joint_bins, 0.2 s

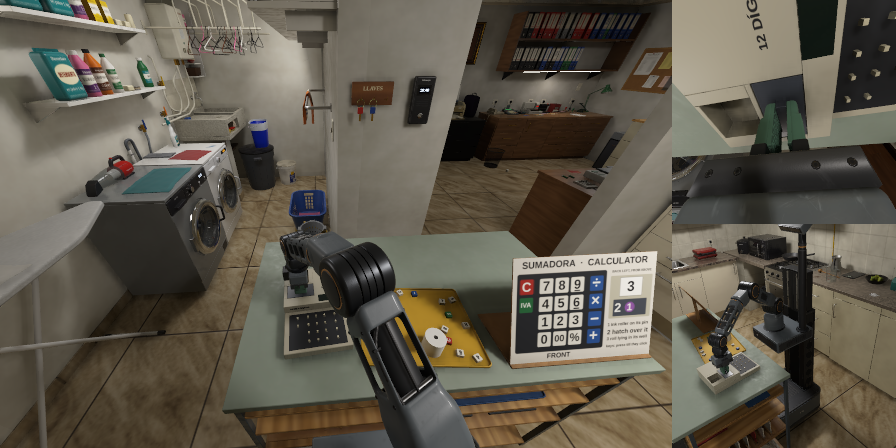R joints -25 46 77 0 58 -69, 559 232 77, -1 0 -100, -100 -6 1, 11. Torso joints 497. Base. Camera 27 159 702, 82 -7 -57, -9 -100 0

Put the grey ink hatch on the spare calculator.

128 128 128 128 128 128 71 128 128 128 128
